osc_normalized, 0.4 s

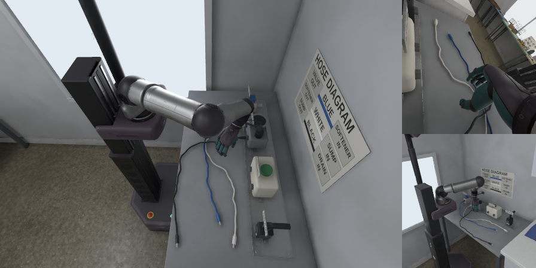R 445 -38 103, 1 0 -100, -66 -75 -1, 51, tips 15 14 124, 21 79 125, 4 80 125, -12 80 121, -28 81 109. Base. Camera 364 -591 975, -6 60 -80, 100 5 -4

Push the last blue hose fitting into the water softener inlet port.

[-0.100, -0.592, 0.000, 0.005, -0.002, -0.312, -0.05, 0.000, 0.000, 0.000, 0.000, 0.000, 0.000, 0.000, 0.000, 0.000, 0.000, 0.000, 0.000, 0.000, 0.000, 0.000, 0.000, 0.000, 0.000]
